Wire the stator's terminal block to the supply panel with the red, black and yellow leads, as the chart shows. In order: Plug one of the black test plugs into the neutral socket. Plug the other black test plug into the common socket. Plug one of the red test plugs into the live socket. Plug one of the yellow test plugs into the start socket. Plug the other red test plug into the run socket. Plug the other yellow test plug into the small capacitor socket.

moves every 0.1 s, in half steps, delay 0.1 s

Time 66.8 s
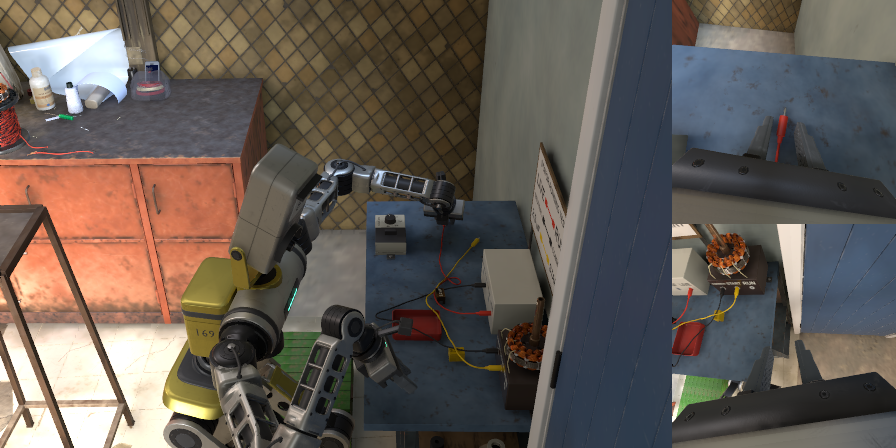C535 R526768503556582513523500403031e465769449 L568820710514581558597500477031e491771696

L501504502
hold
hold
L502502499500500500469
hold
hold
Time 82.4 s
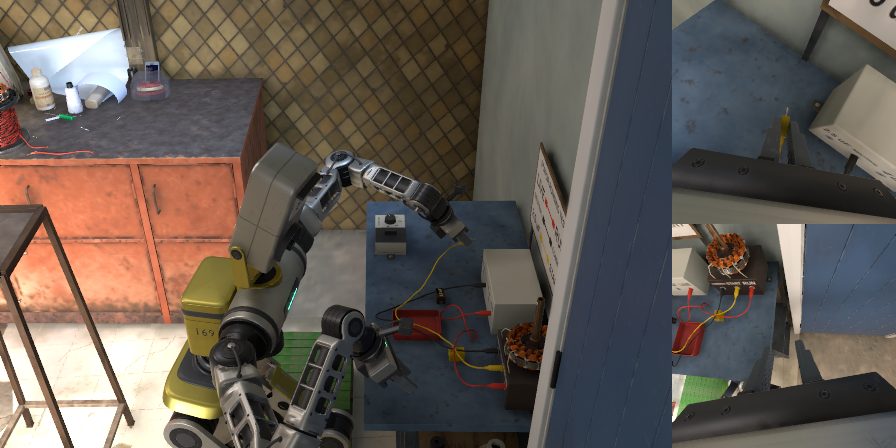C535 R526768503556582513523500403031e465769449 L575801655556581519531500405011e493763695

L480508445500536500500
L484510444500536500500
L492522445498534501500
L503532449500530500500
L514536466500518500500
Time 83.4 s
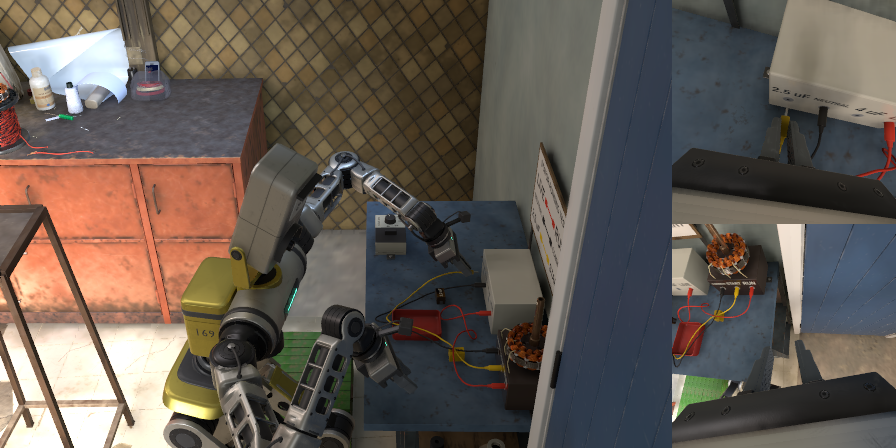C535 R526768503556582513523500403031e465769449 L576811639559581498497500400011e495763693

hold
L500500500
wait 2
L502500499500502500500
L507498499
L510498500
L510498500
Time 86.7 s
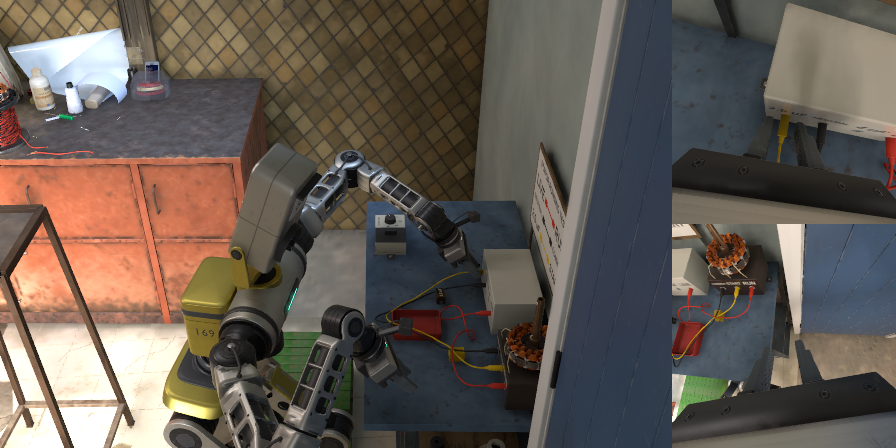C535 R526768503556582513523500403031e465769449 L581811638559581498497500400031e499761691

L487472500
L474450500
L466434499
L462424494
L461420492500500503500
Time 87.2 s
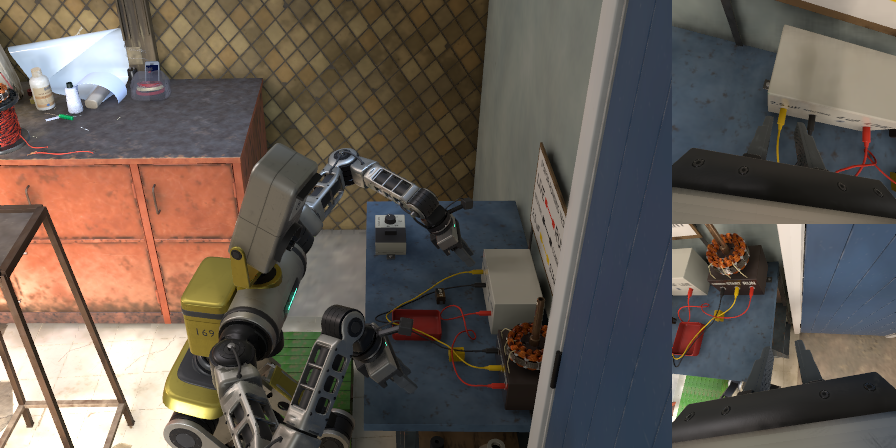C535 R526768503556582513523500403031e465769449 L574796638559581498497500400031e495760693

L460418488
L460420485e495472497
L460424485501500502500
L465430487
L475450491
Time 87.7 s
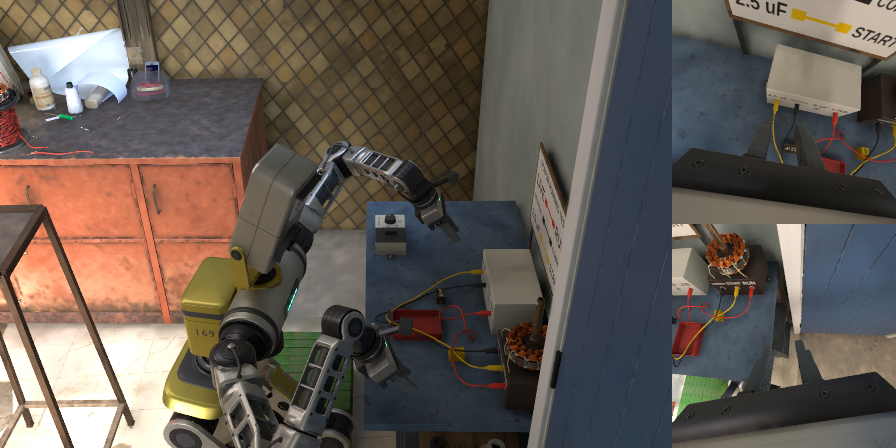C535 R526768503556582513523500403031e465769449 L564775635558581498497500400031e494754692

L486470496
L493486498
L499494498
hold
hold
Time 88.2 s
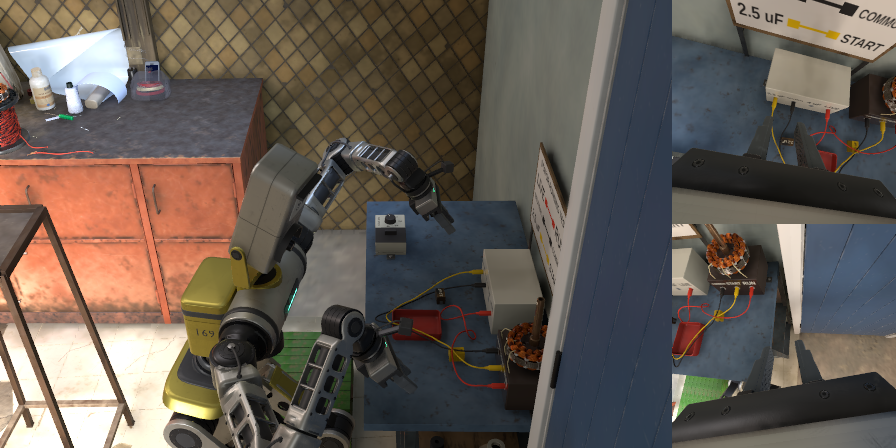C535 R526768503556582513523500403031e465769449 L562771634558582498497500400031e494752692

hold
hold
hold
hold
hold
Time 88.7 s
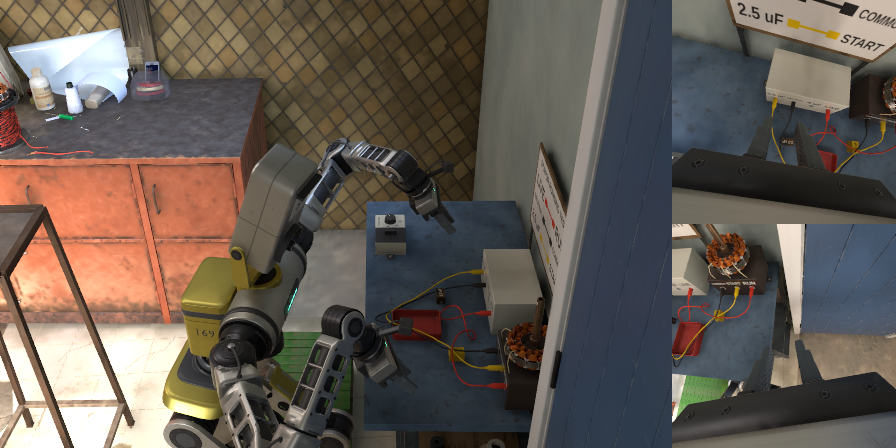C535 R526768503556582513523500403031e465769449 L562771634558582498497500400031e494752692

hold
hold
hold
hold
hold
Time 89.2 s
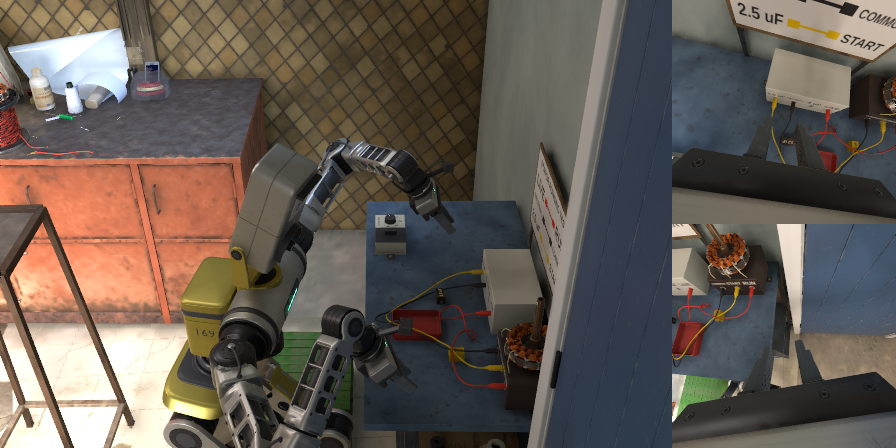C535 R526768503556582513523500403031e465769449 L562771634558582498497500400031e494752692

done
